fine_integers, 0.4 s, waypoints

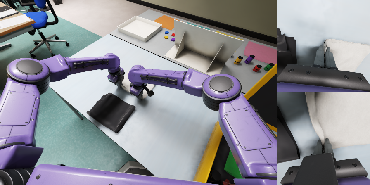R 541 44 16, 9 -5 -99, 88 -47 11, 10. L 616 182 19, 10 -6 -99, 88 -47 11, 7. Base. Head 6 54. Camera 119 7 642, 58 6 -81, 10 -100 0
54080,4403,1564,26153,15694,847,1017,61626,18190,1901,26080,15593,820,715,0,0,0,997,9502

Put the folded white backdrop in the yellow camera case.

54577,4453,3064,26110,15660,795,567,62123,18239,2901,26195,15678,859,487,-1,0,13,997,9512
